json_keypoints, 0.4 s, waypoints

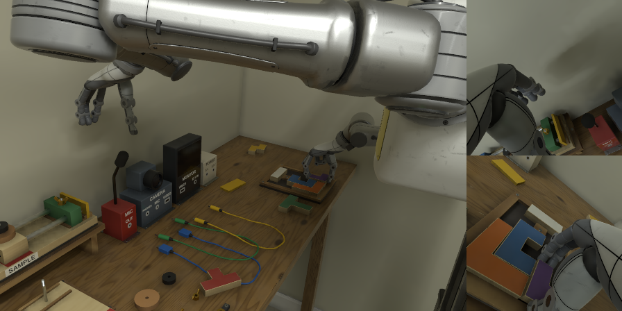R 319 -523 34, -1 0 -100, 100 -9 -1, 54, tips 13 14 134, 26 84 136, 7 84 135, -11 46 60. L 679 80 330, 0 0 -100, -100 0 0, 104, tips 9 10 133, 25 -112 135, 6 -113 135, -11 -113 131. Base. Camera 107 721 621, 37 -84 -40, -91 -42 6
{"right": {"points": [320.0, -523.1, 154.2, 282.5, -519.4, 34.4, 356.1, -525.9, 34.0], "thumb": [12.6, 13.9, 134.0], "index": [25.6, 83.8, 135.6], "middle": [6.9, 84.2, 135.1], "ring": [-10.7, 46.3, 60.2]}, "left": {"points": [679.2, 79.6, 449.6, 617.1, 79.8, 329.8, 740.8, 79.9, 329.5], "thumb": [8.8, 9.9, 133.1], "index": [24.9, -112.5, 134.8], "middle": [6.4, -112.5, 135.3], "ring": [-11.4, -113.3, 131.3]}, "base": [0.0, 0.0, 0.000]}

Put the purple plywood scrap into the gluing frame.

{"right": {"points": [318.1, -522.5, 152.5, 287.9, -519.5, 32.6, 346.8, -524.7, 32.3], "thumb": [11.6, 34.9, 130.9], "index": [24.6, 71.8, 133.6], "middle": [6.6, 73.6, 132.5], "ring": [-10.7, 46.1, 60.2]}, "left": {"points": [679.4, 79.6, 449.5, 617.5, 79.7, 329.5, 741.2, 79.8, 329.4]}, "base": [-0.1, -0.1, 0.000]}
